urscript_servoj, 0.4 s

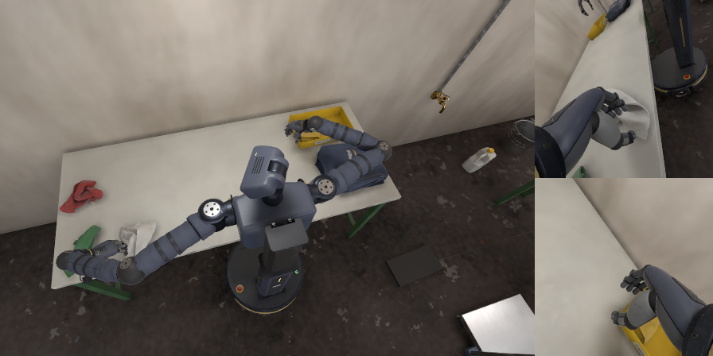R joints 107 75 -102 127 79 -59 31, 468 -251 1004, 0 0 -100, 90 43 0, 49, tips 15 15 124, 21 79 125, 4 79 125, -13 79 121, -28 82 109. L joints 86 116 -110 59 136 -95 -130, 105 684 876, 2 -4 -100, -41 91 -4, 41, tips 15 -19 124, 21 -75 125, 4 -75 125, -13 -75 122, -27 -77 110. Torso joints 661. Base. Camera -368 184 2170, 47 -18 -87, -28 -96 5
servoj([1.8734, 1.3091, -1.7746, 2.2101, 1.3735, -1.0240, 0.5378]) # right
rq_move(124) # right
set_thumb([0.015, 0.015, 0.124]) # right
set_index([0.021, 0.079, 0.125]) # right
set_middle([0.004, 0.079, 0.125]) # right
set_ring([-0.013, 0.079, 0.121]) # right
set_little([-0.028, 0.082, 0.109]) # right
servoj([1.4979, 2.0295, -1.9198, 1.0351, 2.3667, -1.6658, -2.2621]) # left
rq_move(147) # left
set_thumb([0.015, -0.019, 0.124]) # left
set_index([0.021, -0.075, 0.125]) # left
set_middle([0.004, -0.075, 0.125]) # left
set_ring([-0.013, -0.075, 0.122]) # left
set_little([-0.027, -0.077, 0.110]) # left
set_torso([0.661])
set_base([0.000, 0.000, 0.0000])

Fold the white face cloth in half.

set_ring([-0.013, 0.080, 0.121]) # right
set_little([-0.027, 0.081, 0.109]) # right
servoj([1.5503, 2.0087, -2.0261, 1.0196, 2.3847, -1.6166, -2.2946]) # left
rq_move(141) # left
set_thumb([0.015, -0.018, 0.124]) # left
set_index([0.021, -0.076, 0.125]) # left
set_middle([0.004, -0.076, 0.125]) # left
set_ring([-0.013, -0.076, 0.122]) # left
set_little([-0.027, -0.078, 0.110]) # left
set_base([0.000, 0.000, 0.0001])
